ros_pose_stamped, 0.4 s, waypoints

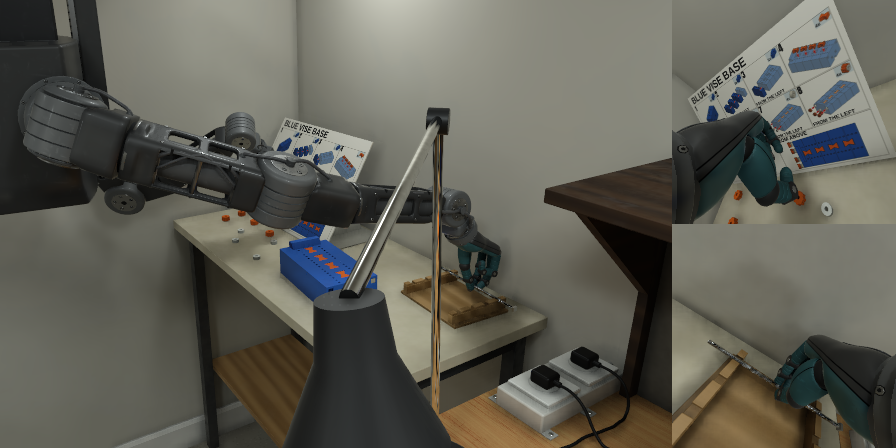R 778 -301 32, 0 0 -100, 100 7 0, 1, tips 15 39 125, 23 54 126, 6 55 125, -10 41 61. L 537 198 120, 7 4 -100, -86 -50 -9, 14, tips 18 -27 106, 17 -68 107, 6 -43 75, -10 -40 66. Base. Camera -1 -1218 595, 42 84 -34, 90 -44 0
right_pose: {position: {x: 0.7778, y: -0.3005, z: 0.0321}, orientation: {x: 0.684, y: 0.730, z: -0.002, w: 0.001}}
right_gripper: {position: 0.0011}
right_thumb: {thumb_x: 0.0148, thumb_y: 0.0386, thumb_z: 0.1245}
right_index: {index_x: 0.0233, index_y: 0.0545, index_z: 0.1257}
right_middle: {middle_x: 0.0065, middle_y: 0.0549, middle_z: 0.1253}
right_ring: {ring_x: -0.0101, ring_y: 0.0406, ring_z: 0.0609}
left_pose: {position: {x: 0.5371, y: 0.1982, z: 0.1197}, orientation: {x: -0.866, y: 0.498, z: -0.021, w: 0.038}}
left_gripper: {position: 0.0139}
left_thumb: {thumb_x: 0.0178, thumb_y: -0.0266, thumb_z: 0.1062}
left_index: {index_x: 0.0175, index_y: -0.0676, index_z: 0.1073}
left_middle: {middle_x: 0.0062, middle_y: -0.0434, middle_z: 0.0747}
left_ring: {ring_x: -0.0102, ring_y: -0.0404, ring_z: 0.0664}
base: {forward: 0.0000, left: 0.0000, turn_left: 0.000}

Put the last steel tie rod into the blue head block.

right_pose: {position: {x: 0.7771, y: -0.3007, z: 0.0397}, orientation: {x: 0.683, y: 0.730, z: -0.002, w: 0.001}}
right_gripper: {position: 0.0002}
right_thumb: {thumb_x: 0.0159, thumb_y: 0.0499, thumb_z: 0.1206}
right_index: {index_x: 0.0219, index_y: 0.0477, index_z: 0.1231}
right_middle: {middle_x: 0.0061, middle_y: 0.0496, middle_z: 0.1229}
right_ring: {ring_x: -0.0101, ring_y: 0.0416, ring_z: 0.0574}
left_gripper: {position: 0.0140}
left_thumb: {thumb_x: 0.0178, thumb_y: -0.0265, thumb_z: 0.1062}
left_index: {index_x: 0.0174, index_y: -0.0677, index_z: 0.1074}
left_middle: {middle_x: 0.0064, middle_y: -0.0434, middle_z: 0.0745}
left_ring: {ring_x: -0.0097, ring_y: -0.0404, ring_z: 0.0662}
base: {forward: -0.0002, left: 0.0000, turn_left: 0.000}
